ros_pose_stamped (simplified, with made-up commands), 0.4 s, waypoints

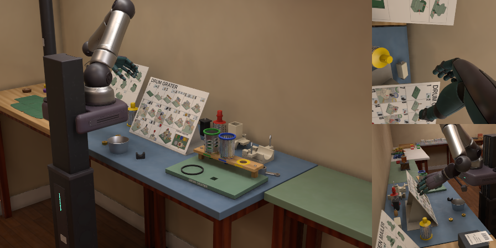R 442 286 1152, 24 -73 -64, 94 34 -4, 82, tips 15 -1 125, 21 95 125, 4 95 125, -13 95 122, -27 93 108. Base. Camera -1103 -1706 1759, 66 68 -32, 72 -70 0
pose: {position: {x: 0.4423, y: 0.2857, z: 1.1517}, orientation: {x: 0.512, y: 0.748, z: -0.257, w: 0.336}}
gripper: {position: 0.0816}
thumb: {thumb_x: 0.0150, thumb_y: -0.0015, thumb_z: 0.1246}
index: {index_x: 0.0210, index_y: 0.0952, index_z: 0.1255}
middle: {middle_x: 0.0043, middle_y: 0.0951, middle_z: 0.1253}
ring: {ring_x: -0.0126, ring_y: 0.0955, ring_z: 0.1218}
little: {little_x: -0.0270, little_y: 0.0925, little_z: 0.1079}
base: {forward: 0.0000, left: 0.0000, turn_left: 0.000}

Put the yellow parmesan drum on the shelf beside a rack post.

pose: {position: {x: 0.4442, y: 0.3402, z: 1.0862}, orientation: {x: 0.400, y: 0.813, z: -0.195, w: 0.376}}
gripper: {position: 0.0825}
thumb: {thumb_x: 0.0151, thumb_y: -0.0019, thumb_z: 0.1246}
index: {index_x: 0.0209, index_y: 0.0961, index_z: 0.1255}
middle: {middle_x: 0.0039, middle_y: 0.0960, middle_z: 0.1253}
ring: {ring_x: -0.0126, ring_y: 0.0956, ring_z: 0.1218}
little: {little_x: -0.0277, little_y: 0.0952, little_z: 0.1068}
base: {forward: 0.0002, left: -0.0007, turn_left: 0.000}
